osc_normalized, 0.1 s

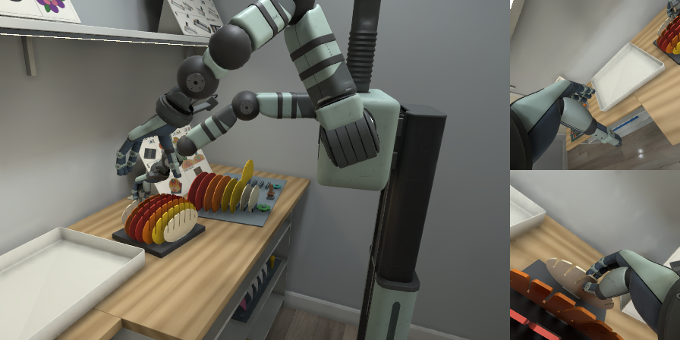R 710 -100 104, 14 16 -98, 93 -37 7, 10, tips 12 28 104, 19 51 105, 5 50 105, -9 35 51. L 440 351 385, 0 0 -100, -100 0 0, 81, tips 13 10 103, 18 -89 104, 3 -89 105, -11 -90 102. Base. Camera 142 951 607, 16 -94 -31, -98 -18 4

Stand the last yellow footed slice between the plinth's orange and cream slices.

[0.000, 0.000, 0.000, 0.000, 0.000, 0.000, 0.72, 0.000, 0.000, 0.000, 0.000, 0.000, 0.000, 0.000, 0.000, 0.000, 0.000, -0.004, 0.009, 0.000, 0.000, 0.000, 0.000, 0.000, 0.000, -1.00, 0.000, 0.000, 0.000, 0.000, 0.000, 0.000, 0.000, 0.000, 0.000, 0.000, 0.000, 0.000, 0.000, 0.000, 0.000]
